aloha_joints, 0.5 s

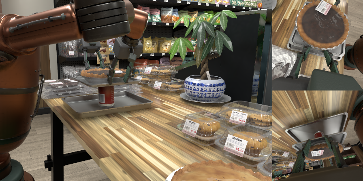R joints 78 85 -52 130 118 -64 -29, 523 -155 149, 0 55 -84, -100 0 0, 60. L joints 92 80 -68 131 114 -57 -22, 523 98 147, 0 -55 -84, -100 0 0, 59. Torso joints 235. Camera 79 -1080 319, 48 85 -21, 87 -49 1
[1.611, 1.395, -1.181, 2.284, 1.998, -0.989, -0.382, 0.43, 1.361, 1.483, -0.908, 2.261, 2.052, -1.112, -0.499, 0.43, 0.235]

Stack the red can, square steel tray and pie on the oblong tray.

[1.613, 1.537, -1.095, 2.228, 2.182, -1.106, -0.547, 0.67, 1.354, 1.612, -0.827, 2.177, 2.226, -1.217, -0.663, 0.66, 0.235]
